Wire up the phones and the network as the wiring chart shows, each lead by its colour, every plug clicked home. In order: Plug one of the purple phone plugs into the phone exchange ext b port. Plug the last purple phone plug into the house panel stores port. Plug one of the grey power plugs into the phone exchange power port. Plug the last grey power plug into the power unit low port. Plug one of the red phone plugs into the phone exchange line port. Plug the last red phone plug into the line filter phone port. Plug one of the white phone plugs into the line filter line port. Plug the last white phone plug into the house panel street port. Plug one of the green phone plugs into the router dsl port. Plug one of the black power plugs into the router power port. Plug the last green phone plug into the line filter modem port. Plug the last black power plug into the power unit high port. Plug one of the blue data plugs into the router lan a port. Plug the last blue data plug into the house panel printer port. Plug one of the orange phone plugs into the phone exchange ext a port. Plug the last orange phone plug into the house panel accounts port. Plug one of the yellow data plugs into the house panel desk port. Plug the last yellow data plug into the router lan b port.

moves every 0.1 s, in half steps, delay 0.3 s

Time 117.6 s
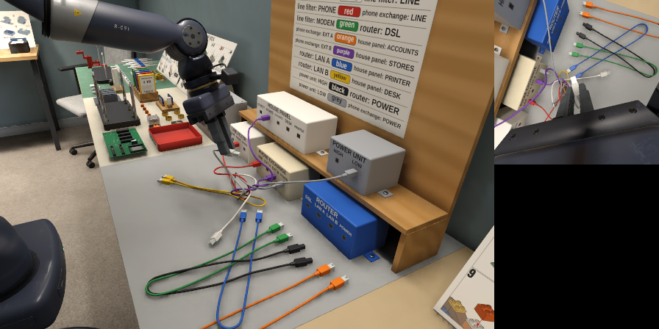C528 R490576414535593487465501406013e401495382

R487500571501464502500
R481506584500464500500
R478510596500462500500
R476512601502462501500
R477514599502464501500
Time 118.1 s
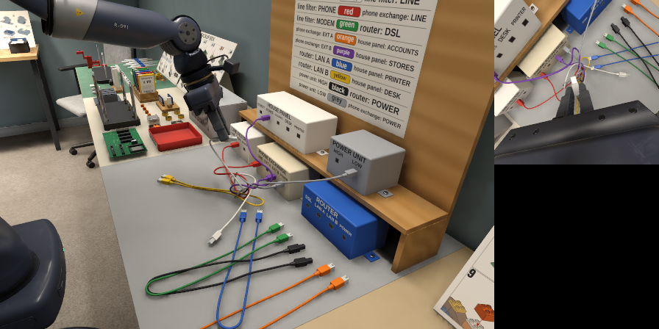C528 R487576432538593500500500400013e401495386

R477516598502468499500
R476520595502472499500
R474524586501476498500
R477528577503482497500
R479532569503488497500
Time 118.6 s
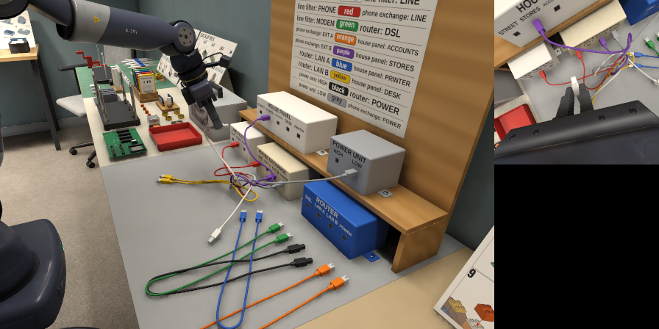C528 R481581460536592513532501405013e404499396

R479534563503492497500
R478536558503496497500
R482536555504498495500
R489540551503498497500
R495544544503498497500
